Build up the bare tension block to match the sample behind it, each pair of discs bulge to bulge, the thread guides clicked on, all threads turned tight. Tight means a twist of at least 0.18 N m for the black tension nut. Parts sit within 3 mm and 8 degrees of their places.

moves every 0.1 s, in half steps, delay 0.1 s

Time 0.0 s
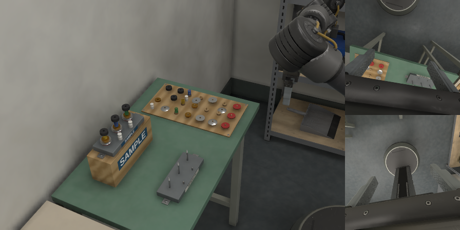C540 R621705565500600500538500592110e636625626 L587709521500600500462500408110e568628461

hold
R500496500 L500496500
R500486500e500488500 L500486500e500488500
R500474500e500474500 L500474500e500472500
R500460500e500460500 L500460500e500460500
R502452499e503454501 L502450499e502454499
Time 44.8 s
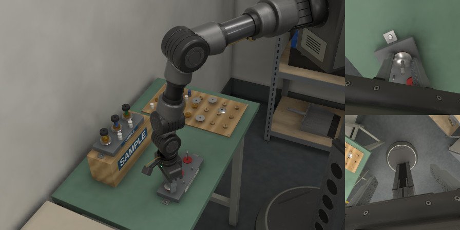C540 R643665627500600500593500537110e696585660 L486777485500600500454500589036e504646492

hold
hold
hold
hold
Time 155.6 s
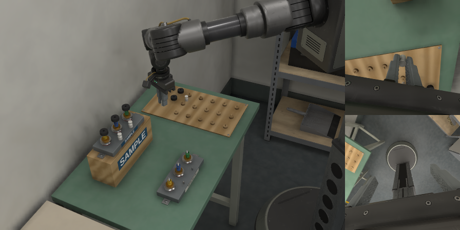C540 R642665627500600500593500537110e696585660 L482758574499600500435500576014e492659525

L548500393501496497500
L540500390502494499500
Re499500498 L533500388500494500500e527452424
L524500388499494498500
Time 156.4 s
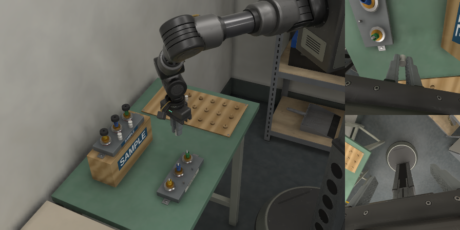C540 R642665627500600500593500537110e696585660 L494759530500600500430500572014e502640495

L512500387500494500500e533464457
L512504385500494500500e532472459
L511510389500492500500
L511522394
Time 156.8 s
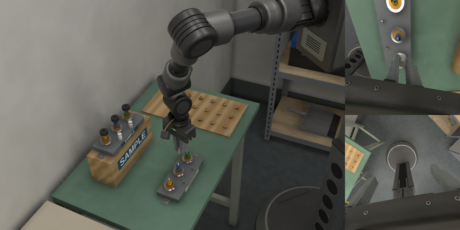C540 R643665627500600500593500537110e696585660 L497759507500600500427500569014e509632487

L508532402
L506538431
L502538462
L501524487
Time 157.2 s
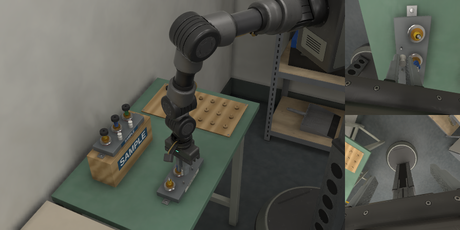C540 R643665627500600500593500537110e696585660 L498765491500600500426500567014e510633485

hold
hold
L502498499
hold
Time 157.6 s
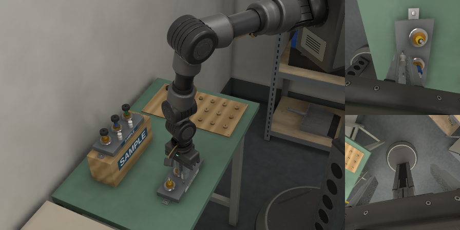C540 R642665627500600500593500537110e696585660 L498768489500600500426500567014e509636486

hold
L500512500
L502524499
L500526500
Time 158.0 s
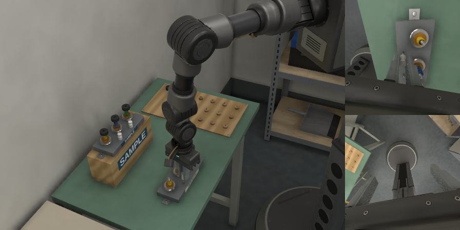C540 R643665627500600500593500537110e696585660 L499769489500600500426500567014e508636486

L500520500e485518520
L501516502e484516523
L502516499e482514528
L500516500e486516522
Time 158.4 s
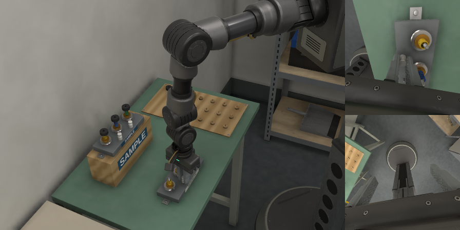C540 R642665627500600500593500537110e696585660 L499773489500600500426500568014e505641490

L502518499e485518524
L502518499
L502516499
L502516499
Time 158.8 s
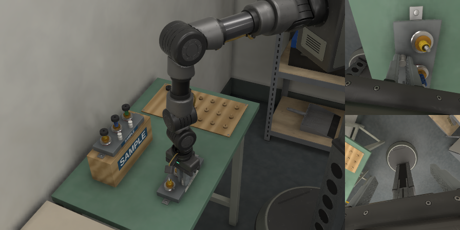C540 R643665627500600500593500537110e696585660 L498776489500600500426500568014e502643494

hold
L502510499
L502504499e497500508
L502498499e497494508
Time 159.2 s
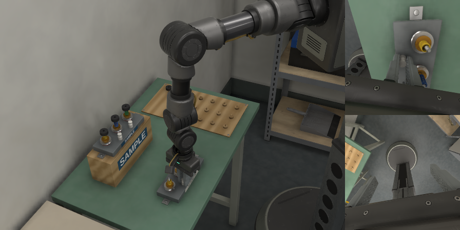C540 R643665628500600500593500537110e696585660 L498776489500600500426500568014e502644495

L502494499e498492505
L502492499
hold
hold
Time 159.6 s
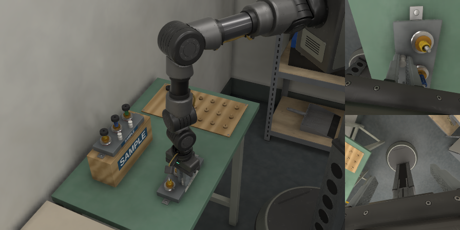C540 R642665627500600500593500537110e696585660 L498776489500600500426500568014e502644496

hold
L502492499500498500510
L502492499500498500508
hold
hold
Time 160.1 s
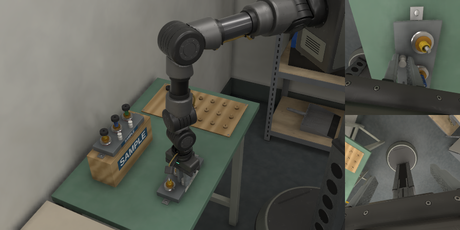C540 R642665627500600500593500537110e696585660 L498776489500600500426500567023e502644496

L503496501
L500482500
L501458502e510458489
L501428508
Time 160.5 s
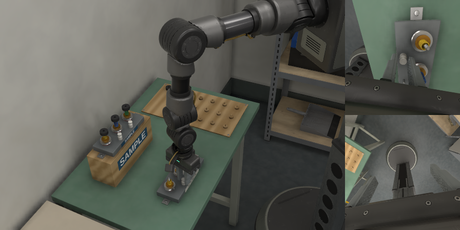C540 R642665627500600500593500537110e696585660 L498773489500600500426500567022e502641495

L504412523
L504428562
L507460598500500500505
L506486620
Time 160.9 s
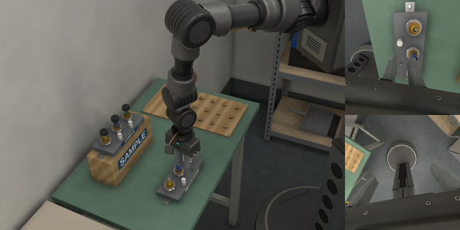C540 R643665627500600500593500537110e696585660 L499758496500600500426500567022e507627491

L504496621
L504500621
L506500620502498499500
L509498621
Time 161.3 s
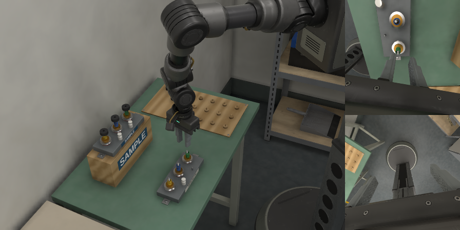C540 R642665627500600500593500537110e696585660 L500757520500600500426500567027e505629495

L509498621
L509500621
L507502622
L504502621
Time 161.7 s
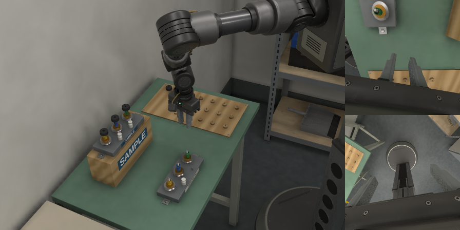C540 R643665627500600500593500537110e696585660 L501757542500600501425500566027e499640502

L505500623500498500500
L507498622
L509500621
L508502619e487564598
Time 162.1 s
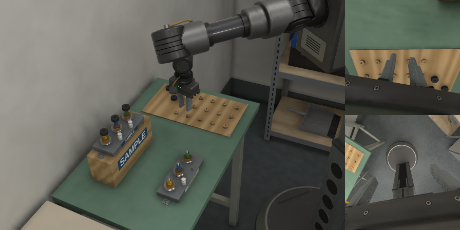C540 R642665627500600500593500537110e696585660 L502757569500600501424500565027e494655514

L507504622e493562606
L506510620498498501500e499554608
L510522614e504542610
L507536609e508528615
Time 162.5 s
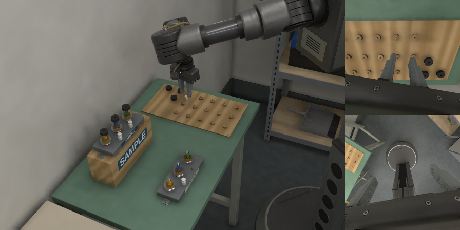C540 R642665627500600500593500537110e696585660 L504759593501600500424501565027e493668534

L504550595e514528599
L503556565e516530570
L501550532e513528534
L501532506
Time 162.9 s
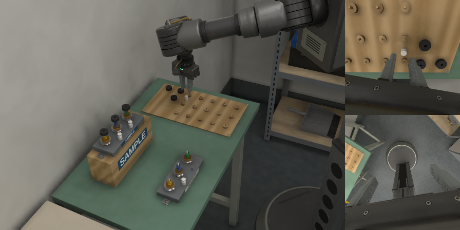C540 R643665628500600500593500537110e696585660 L504768610501600499424501565027e495674555

hold
hold
hold
hold
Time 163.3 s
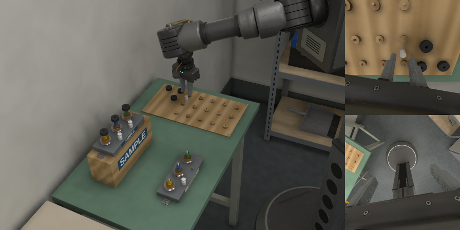C540 R642665627500600500593500537110e696585660 L504771610500600500424500565027e496676556

L500512500
L499522498
L501534497
L499536498
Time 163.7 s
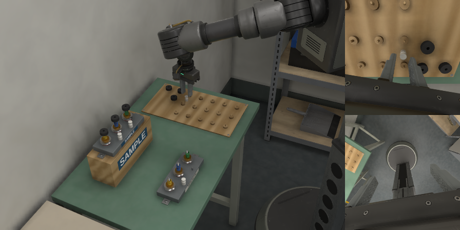C540 R643665627500600500593500537110e696585660 L504773610500600500424500565027e496678556

L500532500
L500520500
hold
hold
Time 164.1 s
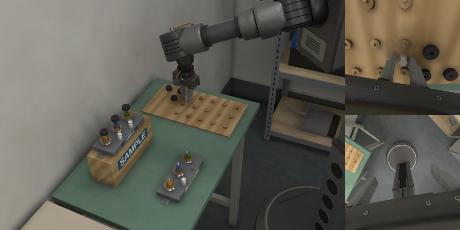C540 R642665627500600500593500537110e696585660 L504780610500600500424500565027e498681557

L500500500
L500500500500500500480
hold
hold
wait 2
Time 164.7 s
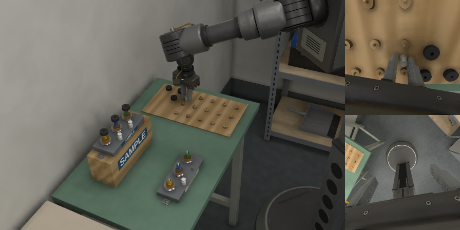C540 R642665627500600500593500537110e696585660 L504780610500600500424500565020e498681557

hold
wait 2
L500480500
L499458498
L500428491
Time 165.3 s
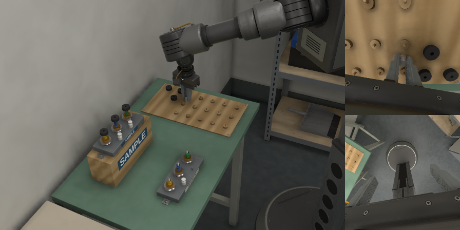C540 R642665627500600500593500537110e696585660 L504779609500600500424500565014e497680557

L501414478500500500500
L502418446
L501440416
L501464392
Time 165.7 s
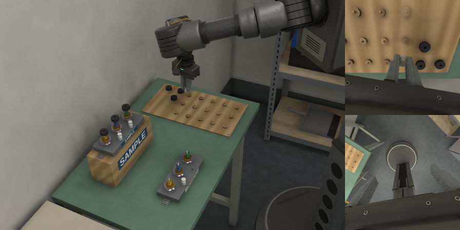C540 R643665627500600500593500537110e696585660 L504763605500600500424499565014e494672550

L502480383
L503492385
L503498386
L503500386
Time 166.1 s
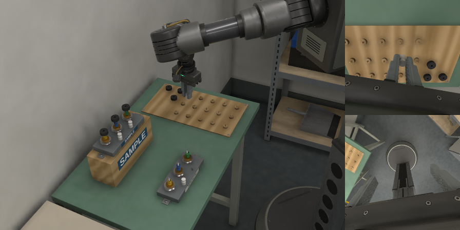C540 R642665627500600500593500537110e696585660 L505758583500600500424500565014e492664530

L503500385
L502500383
L502500383
L503498385
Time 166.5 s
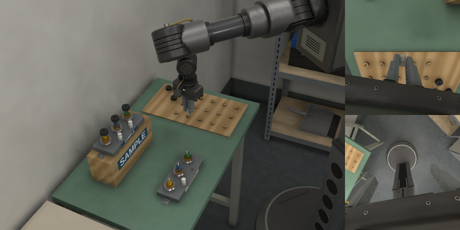C540 R643665627500600500593500537110e696585660 L505758560500600500424500565014e495653512

L502498387e528436437
L502500387e532442439
L503502385
L503506385
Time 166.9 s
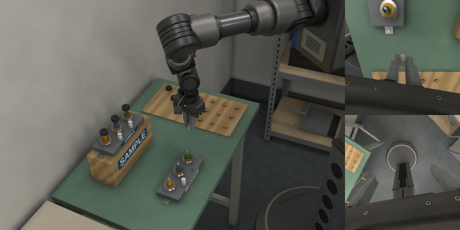C540 R643665627500600500593500537110e696585660 L506758537500600500424500565014e501640499

L503510385
L501522390
L501530401
L501538429
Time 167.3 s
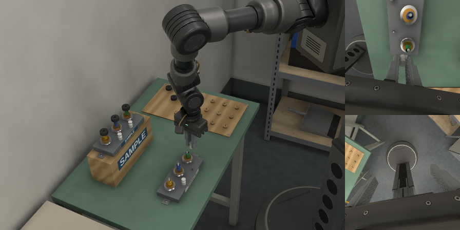C540 R643665627500600500593500537110e697585660 L506760517500600500424500565014e505632492

L502538462
L501526487
hold
hold
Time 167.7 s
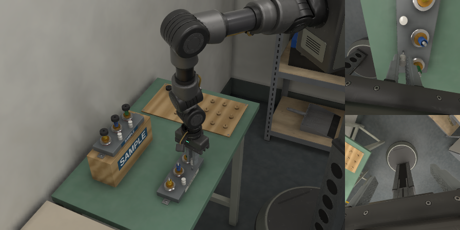C540 R643665627500600500593500537110e697585660 L507767504500600500424500565014e504636494

L502498499
hold
L500506500
L501518502
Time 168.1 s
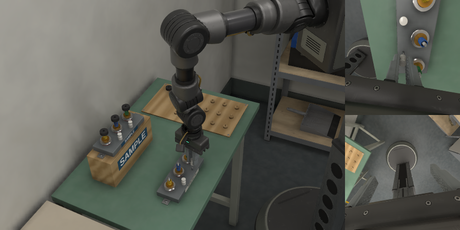C540 R643665627500600500593500537110e697585660 L507768504500600500424500565014e504636494

L502524504
L501522502
L500518500
L500516500
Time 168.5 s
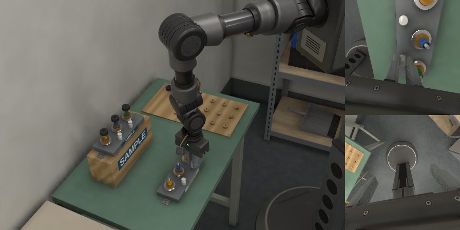C540 R642665627500600500593500537110e697585660 L507772504500600500424500565014e502640496

L500516500
L500520500
L500528500
L497532499
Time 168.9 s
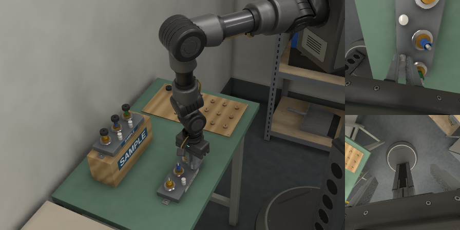C540 R643665628500600500593500537110e696585660 L507773505499600500424499565014e501642497

L496530495
hold
L498508495
L498502495
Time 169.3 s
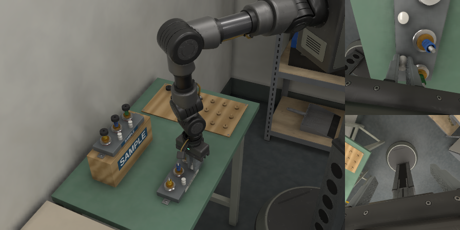C540 R643665628500600500593500537110e697585660 L507777505500600501424500565014e500645499

L498496495
L498492495
L498488495
hold
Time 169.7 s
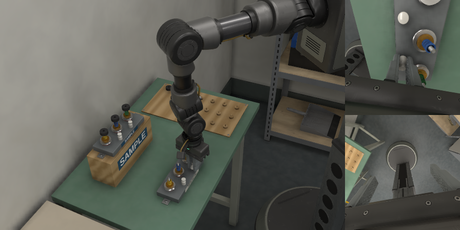C540 R642665627500600500593500537110e697585660 L507777505501600501424500565014e500644498

hold
hold
hold
hold
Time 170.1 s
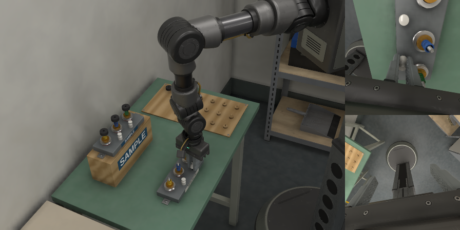C540 R643665627500600500593500537110e696585660 L507775504500600500424500565014e501643498

hold
L500508500
L500514500
L500522500
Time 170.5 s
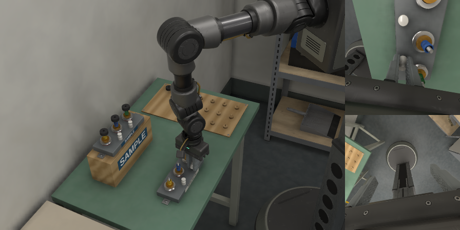C540 R643665627500600500593500537110e696585660 L507775504500600500424500565014e501643498

L500528500
hold
hold
L496512495
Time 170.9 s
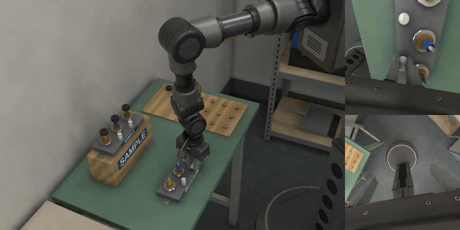C540 R644665628500600500593500537110e696585660 L507776505499600500424499565015e500645499

L495500494
L495492494
L495486494
hold
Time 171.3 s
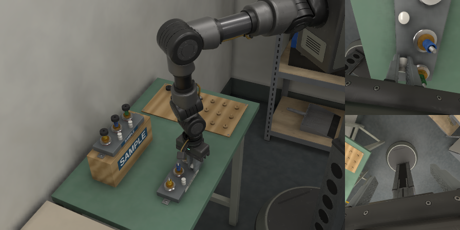C540 R643665627500600500593500537110e697585660 L507777505501600501424500565014e500644498

hold
L501498502
hold
hold
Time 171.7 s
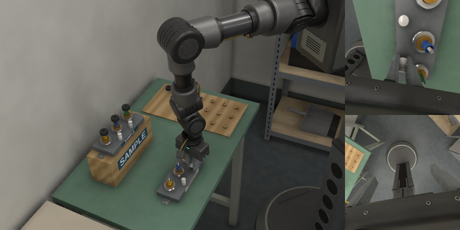C540 R643665627500600500593500537110e697585660 L507775504500600500424500565014e501643498

L500506500
L500512500
L502516499
L500518500
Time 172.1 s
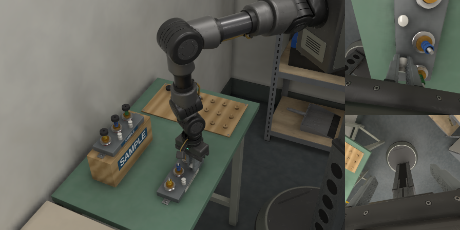C540 R642665627500600500593500537110e697585660 L507776504500600500424500565014e500644498

L501516502
L502518505
L502518505
hold
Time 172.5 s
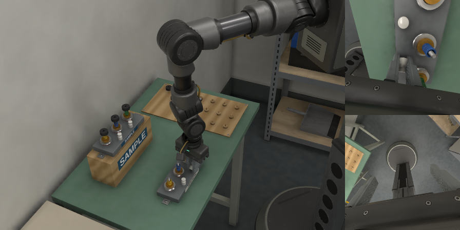C540 R643665627500600500593500537110e696585660 L506778504500600500424500565014e500646499

L504510505
L504500505
L502490504
L502482504
